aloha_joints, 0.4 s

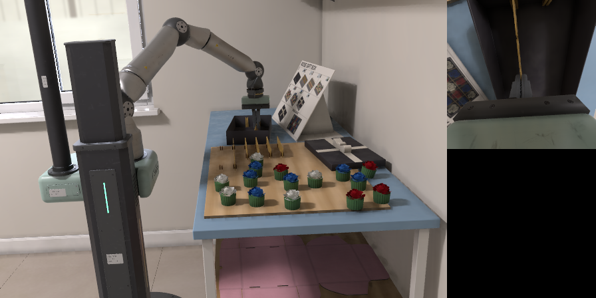R joints 32 51 -29 79 26 56 -57, 444 -469 43, 0 -1 -100, 15 99 -1, 1. Torso joints 472. Camera -1297 -344 475, 96 1 -29, -1 -100 -6
[0.554, 0.892, -0.502, 1.377, 0.459, 0.986, -1.001, 0.01, 0.472]

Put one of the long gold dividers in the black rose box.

[0.559, 0.907, -0.494, 1.382, 0.464, 0.965, -1.005, 0.00, 0.472]
